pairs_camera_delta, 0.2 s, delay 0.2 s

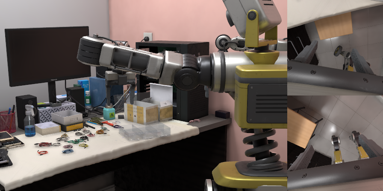R 315 -5 1565, 2 98 19, 100 0 -8, 110. L -92 24 1535, -2 97 25, 96 -5 27, 82. Camera 544, -2 -98 -19

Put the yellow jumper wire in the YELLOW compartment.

L: position x=-65 y=+40 z=+59 rotation rx=+2.9 ry=-13.5 rz=-1.4 grip=-13
